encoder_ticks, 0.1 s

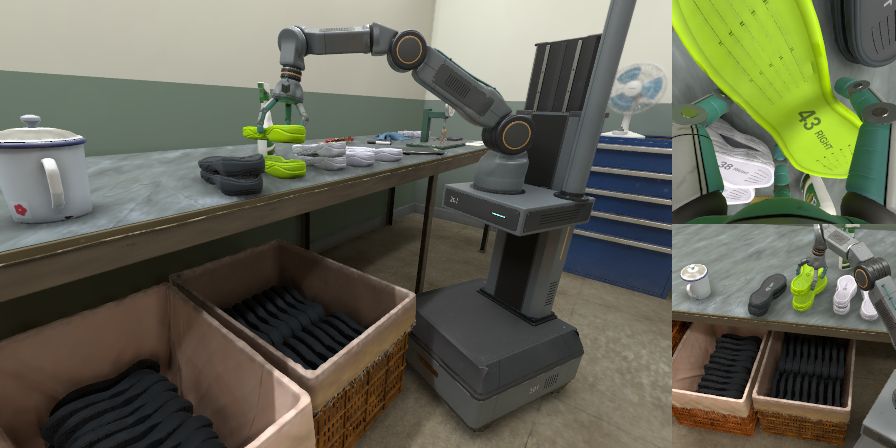R joints 26 52 42 -20 93 -2, 687 -267 896, 19 6 -98, 59 -80 6, 109, tips 0 -61 148, 62 33 147, -52 23 146. Torso joints 349. Camera 991 733 979, -41 -85 -33, -90 43 3
2343,2634,2531,1823,3108,2028,109,0,-61,148,62,33,147,-52,23,146,349

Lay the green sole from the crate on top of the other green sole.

2352,2694,2477,1801,3164,2004,94,0,-49,148,35,20,148,-26,15,144,350
